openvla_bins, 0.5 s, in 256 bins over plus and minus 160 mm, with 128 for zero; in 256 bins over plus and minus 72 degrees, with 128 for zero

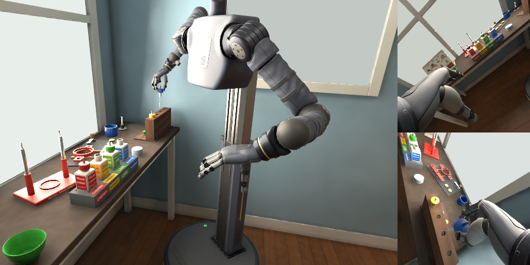R -248 -281 1635, -4 94 34, -88 13 -45, 31, tips 15 23 124, 24 68 125, 6 69 125, -10 43 56, -22 42 51. L 69 129 685, -29 87 39, 91 38 -17, 96, tips 15 12 123, 21 -106 124, 4 -106 125, -13 -107 122, -28 -104 102. Base. Camera 1362, 4 -94 -33

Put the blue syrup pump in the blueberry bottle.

91 136 88 130 74 110 42 128 128 128 128 128 128 128 128 128 128 128 128 128 128 128 128 128 128 128 128 128 255 128 128 128 128 128 128 128 128 128 128 128 128 128 128 128 128 128 128
